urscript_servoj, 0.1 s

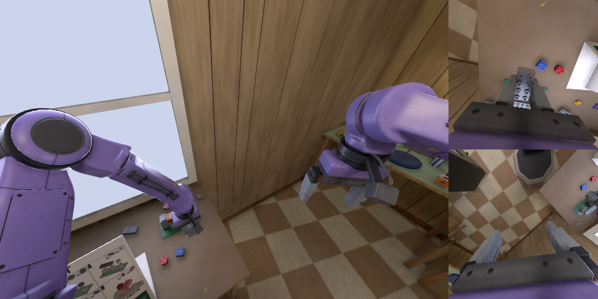R joints 153 54 60 118 -10 -118 96, 373 -201 489, 0 0 -100, 0 100 0, 94. L joints 134 16 17 122 -50 -33 103, 404 191 158, -1 0 -100, -62 79 1, 31. Torso joints 825. Base. Camera 136 12 794, 78 10 -61, 13 -99 0
servoj([2.6683, 0.9362, 1.0454, 2.0554, -0.1688, -2.0564, 1.6756]) # right
rq_move(0) # right
servoj([2.3424, 0.2813, 0.3020, 2.1218, -0.8691, -0.5685, 1.7891]) # left
rq_move(172) # left
set_torso([0.825])
set_base([0.000, 0.000, 0.0000])

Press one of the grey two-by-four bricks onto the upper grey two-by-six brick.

servoj([2.6672, 0.9347, 1.0459, 2.0559, -0.1694, -2.0546, 1.6760]) # right
servoj([2.3124, 0.2384, 0.2333, 1.9987, -0.6664, -0.5446, 2.0702]) # left
rq_move(202) # left
